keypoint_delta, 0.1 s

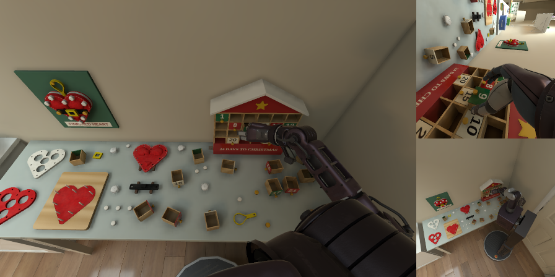R 158 530 439, 1 68 73, -100 1 1, 61, tips 12 3 105, 20 76 105, 6 76 105, -8 34 53, -19 34 48. Base. Head -26 52. Camera 1521, 0 78 62, 100 0 0

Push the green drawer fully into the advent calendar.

R515504496504495505495493506t500499500i500500500m500500500r500500502l500500501 B500500500 E501500
